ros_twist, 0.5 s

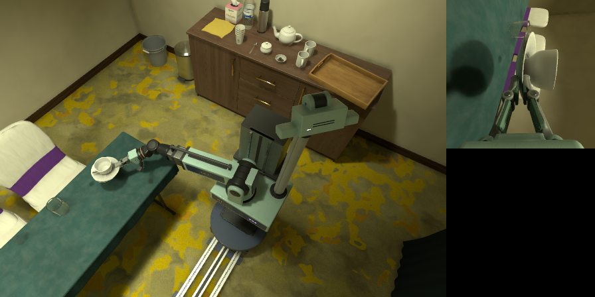R 301 -634 900, 78 -57 -27, 22 -16 96, 5. Base. Camera 577 235 2180, -45 -29 -84, -54 84 0

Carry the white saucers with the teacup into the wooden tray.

twist: {linear: {x: 0.000, y: 0.000, z: 0.000}, angular: {x: 0.00, y: 0.00, z: 0.00}}
gripper: {position: 0.000}
cmd_vel: {linear: {x: -0.008, y: 0.000}, angular: {z: -0.114}}
